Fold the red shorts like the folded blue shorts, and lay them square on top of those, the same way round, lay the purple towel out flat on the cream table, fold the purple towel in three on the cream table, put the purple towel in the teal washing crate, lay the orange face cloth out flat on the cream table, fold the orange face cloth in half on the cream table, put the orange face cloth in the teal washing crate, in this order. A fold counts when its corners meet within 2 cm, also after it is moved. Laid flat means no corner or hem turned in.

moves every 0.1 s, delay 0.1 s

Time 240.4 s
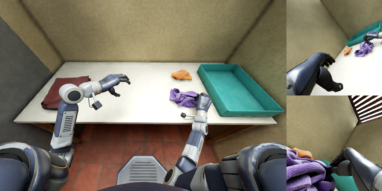C553 R595637350533543584516410540000t515538626i521552626m504550626r487548622l472549609e530634236 L469602338539585535438552441074t515497624i521409625m505409625r487409622l473407608e407625256 E500552

Rt506546476i497476488m501488493
Rt505545476i497476488
hold
R500499499
R499495500499499501500
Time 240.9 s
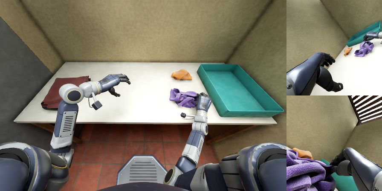C553 R595637350533543584516410540000t515541626i522553626m505551626r487547622l472549609e530634236 L469602338539585535438552441074t515497624i521409625m505409625r487409622l473407608e407625256 E500552

R499490500497499501500
R499485501496499501500
R498481502496499501500
R498482502496499501500
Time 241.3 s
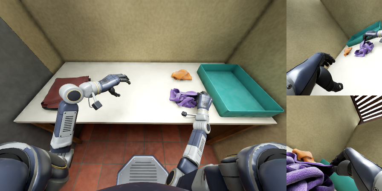C553 R594633351531548582516412545000t515541626i522553626m505551626r487547622l472549609e534634233 L469602338539585535438552441074t515497624i521409625m505409625r487409622l473407608e407625256 E500552

R498484501497499502500
R498485501497500502500
R497485501497500501500
R497484501497499501500
